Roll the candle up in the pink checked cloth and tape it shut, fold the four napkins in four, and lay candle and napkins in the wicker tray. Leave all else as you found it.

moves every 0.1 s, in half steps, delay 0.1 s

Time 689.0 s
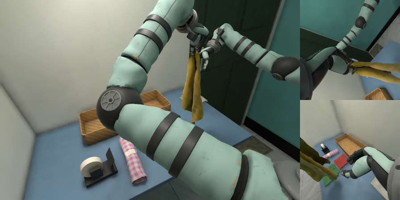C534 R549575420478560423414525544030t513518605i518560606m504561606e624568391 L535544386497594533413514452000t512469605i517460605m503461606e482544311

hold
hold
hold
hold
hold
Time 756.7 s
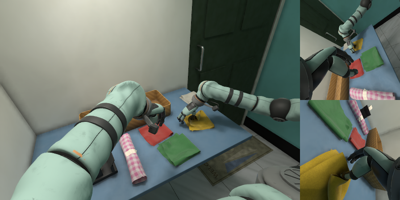C534 R536640408500597524405507470040t513513605i518566605m503566605e623606376 L497590346496599510440506420023t512478605i518443605m504443605e473541253

R497490523
R500490523500500500500
R500488523
R498486518
R498486516
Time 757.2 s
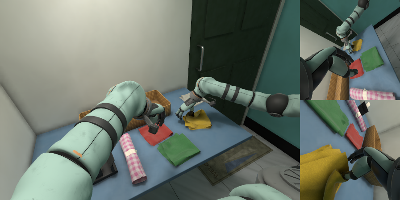C534 R535639414500597523405507471040t513513605i518566605m503566605e619601378 L497590346496599510440506420023t512478605i518443605m504443605e473541253

R498482513
R500478511
R500476508
R500476508
R500478506
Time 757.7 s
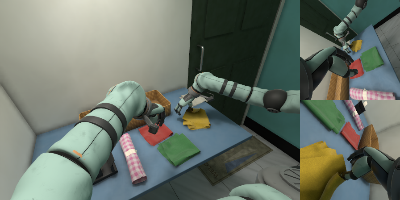C534 R534634418500597523405507471040t513513605i518566605m503566605e617596379 L497590346496599510440506420023t512478605i518443605m504443605e473541253

R501482501
hold
hold
hold
hold
R504498496
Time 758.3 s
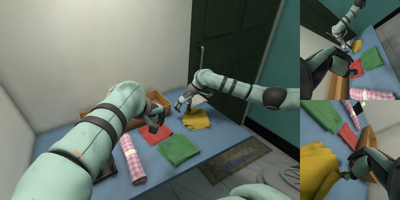C534 R533631419500597523405507471040t513513605i518566605m503566605e616594379 L497590346496599510440506420023t512478605i518443605m504443605e473541253

R504500493
R504502490
R506502489
R507504487
R506504486
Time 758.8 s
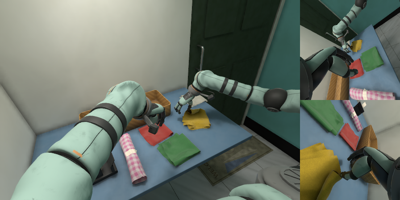C534 R534632417500597524405507471040t513513605i518566605m503566605e617596379 L497590346496599510440506420023t512478605i518443605m504443605e473541253

R504504487
R504506487
R503506489
R504506490
R503506489
